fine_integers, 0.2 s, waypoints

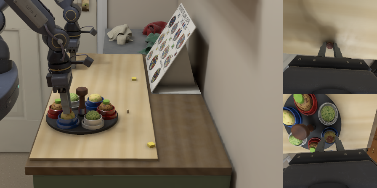R 386 -225 82, 11 0 -99, -1 -100 0, 33. L 357 325 25, 0 0 -100, -1 -100 0, 24. Base. Camera 532 -1518 682, 6 92 -39, 100 -5 3
38574,-22525,8163,31362,-151,1807,3349,35671,32473,2512,-31387,111,73,2423,0,0,0

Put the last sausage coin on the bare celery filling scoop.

38642,-22515,8248,31367,-137,1750,3349,35643,32437,2519,-31405,164,41,2127,-4,8,6
